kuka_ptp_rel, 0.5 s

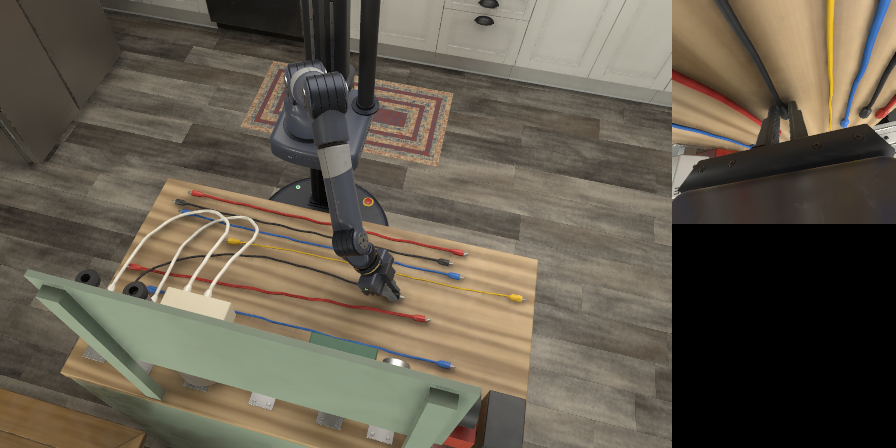R joints -28 58 69 43 42 -86, 556 375 19, 6 54 -84, -99 11 0, 15. Torso joints 578. Base. Camera 1176 400 1288, -52 -15 -84, -26 97 -1

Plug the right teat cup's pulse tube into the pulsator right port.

PTP_REL {A1 -0.66, A2 -13.15, A3 2.41, A4 -9.45, A5 2.39, A6 21.25}
GRIP(0.0)
